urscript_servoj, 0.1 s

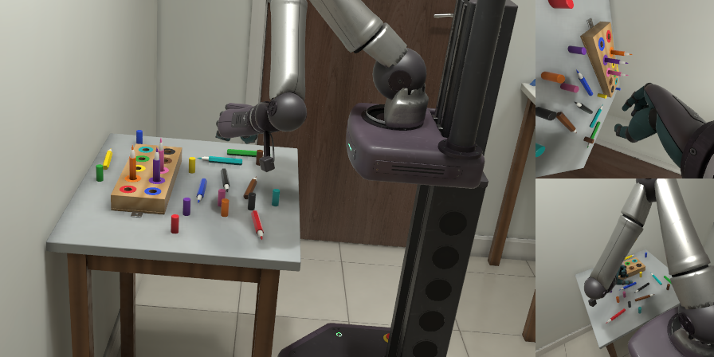R joints 7 49 52 127 83 -96 -87, 405 29 163, -6 -80 -60, 100 -8 1, 18, tips 15 24 124, 15 69 125, 6 43 74, -10 40 66, -21 39 59. Torso joints 701. Base. Camera 344 1515 790, -1 -90 -44, -100 -3 8
servoj([0.1189, 0.8513, 0.9078, 2.2174, 1.4473, -1.6751, -1.5099])
rq_move(208)
set_thumb([0.015, 0.024, 0.124])
set_index([0.015, 0.069, 0.125])
set_middle([0.006, 0.043, 0.074])
set_ring([-0.010, 0.040, 0.066])
set_little([-0.021, 0.039, 0.059])
set_torso([0.701])
set_base([0.000, 0.000, 0.0000])

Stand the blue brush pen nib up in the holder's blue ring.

servoj([0.1597, 0.8245, 0.9410, 2.2462, 1.4315, -1.6170, -1.5033])
rq_move(221)
set_thumb([0.015, 0.027, 0.124])
set_index([0.015, 0.065, 0.125])
set_middle([0.006, 0.043, 0.073])
